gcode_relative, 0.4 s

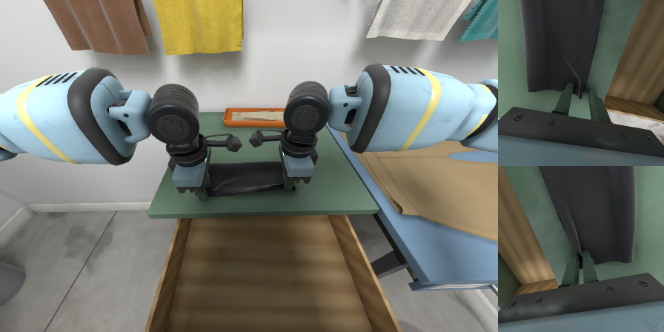R 510 -99 815, 0 -1 -100, 100 2 0, 9. L 490 109 822, 7 -1 -100, -100 -1 -7, 30. Base. Head 0 45. Camera 241 0 1153, 71 0 -71, 0 -100 0

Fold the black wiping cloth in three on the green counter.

T1 G91 G1 X0.0 Y0.0 Z0.0 A0.0 B0.0 C0.0 S7.2
T2 G91 G1 X-0.2 Y0.2 Z-4.7 A0.0 B-0.4 C0.0 S29.9
